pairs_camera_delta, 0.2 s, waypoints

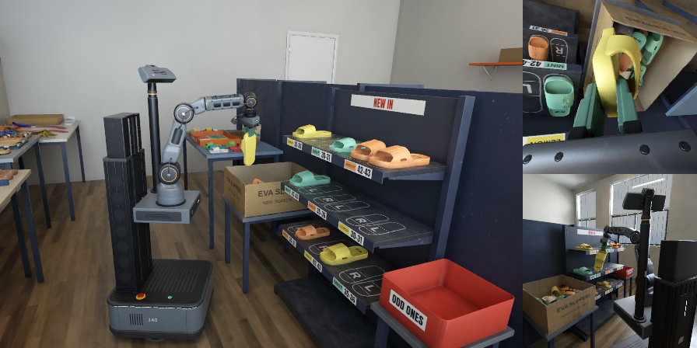R -65 -221 1833, -3 85 53, -75 -37 54, 17. Base. Camera 1375, 3 -96 -27

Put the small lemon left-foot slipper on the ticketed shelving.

position x=+0 y=+0 z=+1 rotation rx=+0.0 ry=+0.0 rz=+0.1 grip=-17 | base forward=-16 left=+0 turn_left=-1.6
